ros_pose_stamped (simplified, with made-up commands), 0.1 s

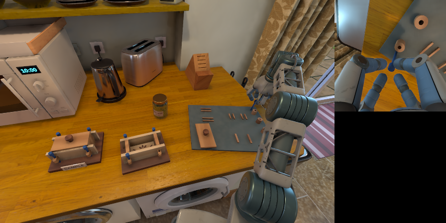R 781 -57 101, 24 -2 -97, -15 99 -6, 26, tips 0 -22 158, 22 0 157, 0 23 157, -22 0 157. Base. Head 21 45. Camera 16 192 624, 66 25 -71, 36 -93 0
pose: {position: {x: 0.7810, y: -0.0569, z: 0.1013}, orientation: {x: -0.077, y: 0.989, z: -0.019, w: 0.121}}
gripper: {position: 0.0259}
thumb: {thumb_x: 0.0000, thumb_y: -0.0217, thumb_z: 0.1577}
index: {index_x: 0.0221, index_y: 0.0000, index_z: 0.1573}
middle: {middle_x: 0.0000, middle_y: 0.0231, middle_z: 0.1572}
ring: {ring_x: -0.0220, ring_y: 0.0000, ring_z: 0.1574}
base: {forward: 0.0000, left: 0.0000, turn_left: 0.000}
head: {pan: 0.367, tilt: 0.784}

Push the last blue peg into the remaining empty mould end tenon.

pose: {position: {x: 0.7811, y: -0.0569, z: 0.0911}, orientation: {x: -0.077, y: 0.989, z: -0.019, w: 0.122}}
gripper: {position: 0.0170}
thumb: {thumb_x: 0.0000, thumb_y: -0.0157, thumb_z: 0.1577}
index: {index_x: 0.0170, index_y: 0.0000, index_z: 0.1573}
middle: {middle_x: 0.0000, middle_y: 0.0191, middle_z: 0.1572}
ring: {ring_x: -0.0170, ring_y: 0.0000, ring_z: 0.1574}
